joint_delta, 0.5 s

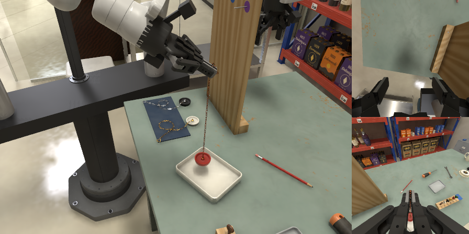R joints 35 39 13 61 -55 36 58, 711 167 334, 49 69 -53, 82 -57 0, 3. L joints -3 30 42 74 -20 83 -136, 505 558 236, 0 0 -100, 0 -100 0, 85. Camera 1149 -136 632, -68 36 -63, 47 88 0

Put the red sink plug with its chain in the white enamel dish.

R487510469540465459561497
